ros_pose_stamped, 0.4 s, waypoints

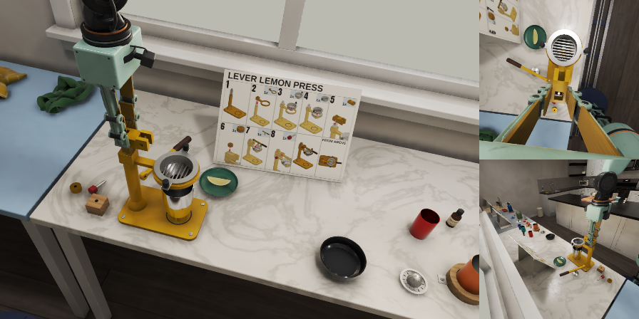R 450 -402 287, 0 -1 -100, -100 0 0, 35. Base. Camera -138 -768 879, 70 11 -71, 23 -97 8
pose: {position: {x: 0.4497, y: -0.4017, z: 0.2868}, orientation: {x: 0.706, y: -0.709, z: 0.003, w: 0.001}}
gripper: {position: 0.0353}
base: {forward: 0.0000, left: 0.0000, turn_left: 0.000}

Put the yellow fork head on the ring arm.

pose: {position: {x: 0.4505, y: -0.4032, z: 0.2795}, orientation: {x: 0.706, y: -0.708, z: 0.003, w: 0.001}}
gripper: {position: 0.0000}
